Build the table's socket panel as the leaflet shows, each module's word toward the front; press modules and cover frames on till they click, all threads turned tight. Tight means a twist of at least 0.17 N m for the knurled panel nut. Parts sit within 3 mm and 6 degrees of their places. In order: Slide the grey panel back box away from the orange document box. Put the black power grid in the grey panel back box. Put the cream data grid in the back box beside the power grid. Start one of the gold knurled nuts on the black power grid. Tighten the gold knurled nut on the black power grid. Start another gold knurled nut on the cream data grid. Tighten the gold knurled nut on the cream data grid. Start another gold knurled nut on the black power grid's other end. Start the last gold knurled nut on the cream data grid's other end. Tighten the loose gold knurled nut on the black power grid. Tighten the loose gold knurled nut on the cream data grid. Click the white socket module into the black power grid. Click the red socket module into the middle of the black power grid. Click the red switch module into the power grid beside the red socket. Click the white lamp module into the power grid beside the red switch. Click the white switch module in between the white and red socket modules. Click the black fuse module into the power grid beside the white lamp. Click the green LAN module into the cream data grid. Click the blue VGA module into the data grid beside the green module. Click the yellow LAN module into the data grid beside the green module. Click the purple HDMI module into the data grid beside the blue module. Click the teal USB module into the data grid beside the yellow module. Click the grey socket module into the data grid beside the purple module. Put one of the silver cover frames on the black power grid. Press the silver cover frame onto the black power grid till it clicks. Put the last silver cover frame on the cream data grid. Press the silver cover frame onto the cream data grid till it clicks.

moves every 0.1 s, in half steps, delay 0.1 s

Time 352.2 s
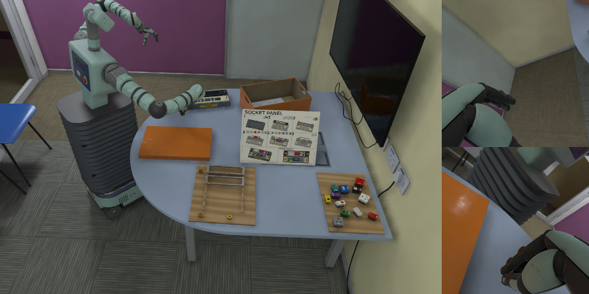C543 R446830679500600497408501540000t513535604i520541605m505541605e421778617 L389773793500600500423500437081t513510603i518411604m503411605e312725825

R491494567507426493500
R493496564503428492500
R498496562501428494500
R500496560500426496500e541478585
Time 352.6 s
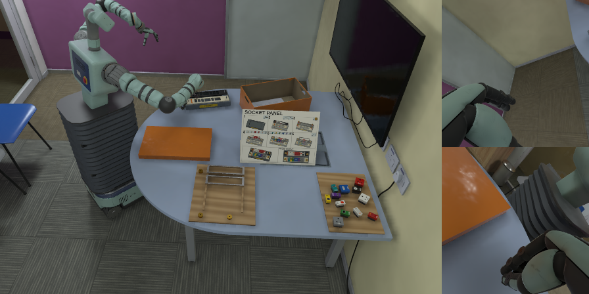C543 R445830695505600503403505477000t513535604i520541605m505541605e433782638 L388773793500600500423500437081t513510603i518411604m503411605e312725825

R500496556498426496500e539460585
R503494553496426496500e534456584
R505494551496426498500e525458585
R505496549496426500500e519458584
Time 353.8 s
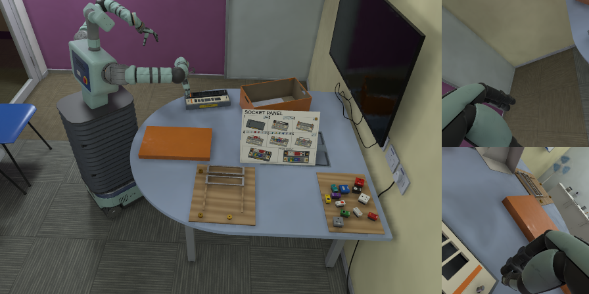C543 R451832727500600500532500405000t513535604i520541605m505541605e441766680 L388773793500600500423500437081t513510603i518411604m503411605e312725825

R501522512500480500500
R498512502502492500500
hold
hold
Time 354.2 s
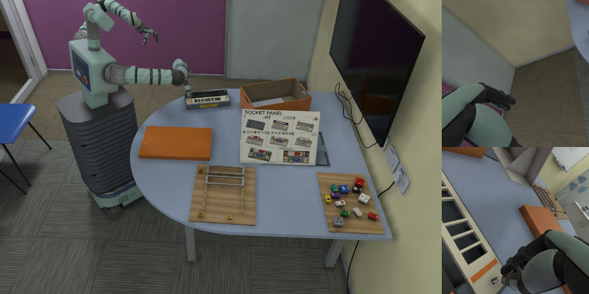C543 R451836729499600500540500409000t513535604i520541605m505541605e441770681 L388774793500600500422500437081t513510603i518411604m503411605e312725825

hold
hold
hold
R500498498
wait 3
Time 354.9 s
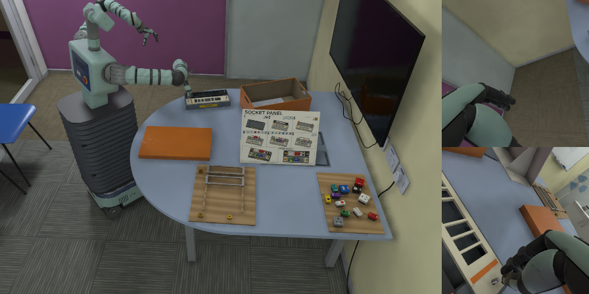C543 R451836729500600500540500408000t513535604i520541605m505541605e441770680 L388773793500600500423500437081t513510603i519411604m504411605e312725825

hold
Li501500500
Li502500500m501500500
Lm502500500
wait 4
R494480497500506500500 L498510516t500499500i500501500m500501500
R490464497502514498500 L496524538t500498501i500503501m500503500
R484466498504526498500 L494538560t500493502i500506501m500505500
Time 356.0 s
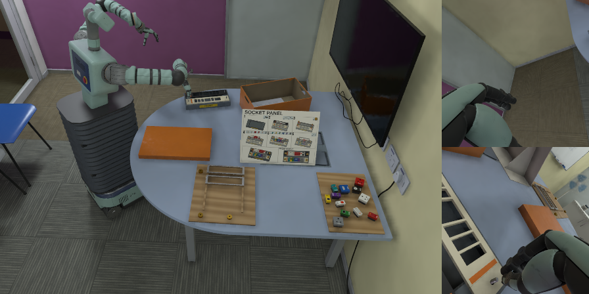C543 R451834729500600500538501408000t513535604i520541605m505541605e441768681 L388775795500600500423500437081t513510603i520412604m505411605e311726826

R478474498506536499500 L494548574t500495501m500502500
R476482498506542499500 L496554582i500501500
R476490496508546499500 L495556584t500489501i500504501m500505500
R478494496508540501500 L493556584t500499500i500502500m500502500
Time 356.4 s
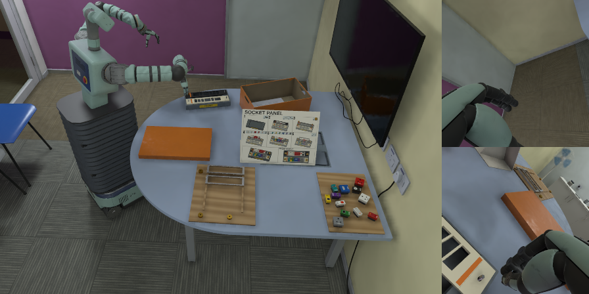C543 R447829728502600505515504401000t513535604i520541605m505541605e442762681 L388785810499600500422499437076t513504605i520417605m505414605e304735831

R482496496506532501500 L493556584t500497500i500504500m500505500
R481498494506538501500 L495556584t500499499i500503499m500505500
R475498493508550503500 L495556586i500503500
R473496491508562503500 L495556584t500497500i500504500m500505500
